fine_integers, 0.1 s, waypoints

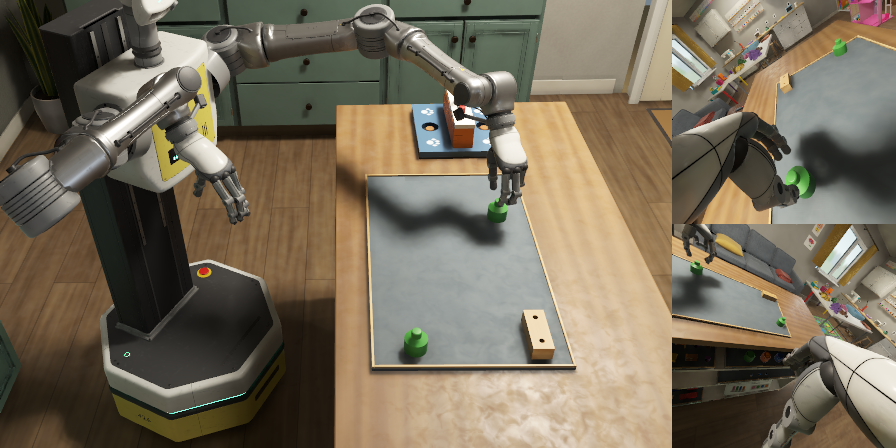R 378 -219 196, 0 0 -100, 98 -21 0, 104, tips 9 -10 133, 25 112 135, 7 113 135, -11 113 131. L 841 198 83, -1 0 -100, -70 72 0, 44, tips 14 -21 134, 26 -81 135, 7 -81 135, -11 -44 71. Base. Camera 1110 -1109 1052, -36 68 -63, 89 45 -2
37804,-21945,19570,-24413,-19754,33,10370,876,-1001,13306,2489,11228,13491,652,11270,13534,-1136,11311,13134,84071,19768,8279,11828,-29021,-14,4408,1364,-2051,13400,2580,-8091,13532,703,-8066,13530,-1072,-4373,7106,0,0,0

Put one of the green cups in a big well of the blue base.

37855,-21912,19575,-24354,-19883,59,10370,877,-993,13308,2491,11221,13493,655,11266,13535,-1140,11305,13136,84255,19873,7479,11982,-29026,38,4187,1364,-2251,13400,2580,-7891,13532,703,-7866,13530,-1130,-4337,7037,-4,5,10
